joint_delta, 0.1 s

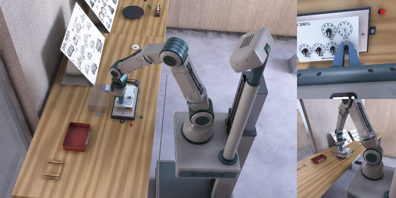R joints -1 18 -23 119 10 45 -24, 451 -138 80, -1 0 -100, 8 100 0, 9. Torso joints 486. Base. Camera 309 1080 1489, 0 -66 -75, -100 -2 2

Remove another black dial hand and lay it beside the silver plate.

R496482496498489518508491 B500500500
